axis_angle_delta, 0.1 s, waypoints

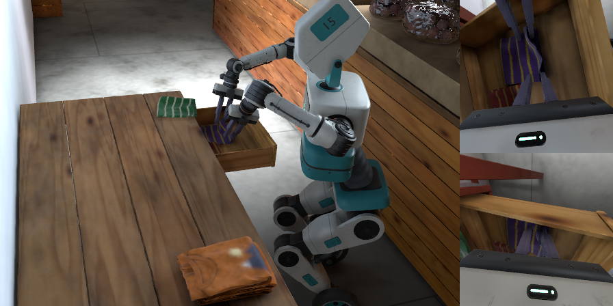R 482 -290 706, 19 33 -92, -92 -28 -29, 24. L 431 -175 707, 36 -25 -90, -92 -28 -29, 25. Base. Camera 375 1807 1864, 2 -85 -53, -100 -6 6

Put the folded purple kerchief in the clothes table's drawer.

right position: -0.9 -0.4 1.0; rotation: -0.63 0.25 0.74 0.1
left position: -1.0 -0.4 0.9; rotation: 0.17 -0.99 0.01 0.4; gripper: 2.5
base: 0.0 0.0 0.0
